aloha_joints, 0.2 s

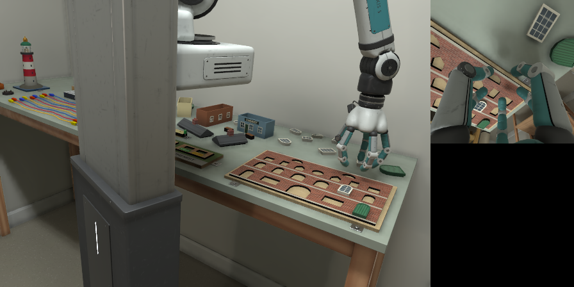R joints 30 45 112 -1 23 62, 469 -232 907, -1 0 -100, -2 -100 0, 60, tips 0 -38 147, 37 -11 146, 22 30 147, -22 31 146, -36 -12 146. Torso joints 829. Base. Camera -372 -625 1244, 61 71 -35, 77 -63 6
[0.515, 0.791, 1.954, -0.010, 0.402, 1.088, 0.38, 0.000, -0.038, 0.147, 0.037, -0.011, 0.146, 0.022, 0.030, 0.147, -0.022, 0.031, 0.146, -0.036, -0.012, 0.146, 0.829, 0.000, 0.000, 0.000]

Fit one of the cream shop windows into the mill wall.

[0.437, 0.853, 1.827, 0.001, 0.464, 1.155, 0.38, 0.000, -0.037, 0.147, 0.037, -0.012, 0.146, 0.022, 0.031, 0.147, -0.023, 0.031, 0.146, -0.037, -0.012, 0.146, 0.829, 0.000, 0.000, 0.000]
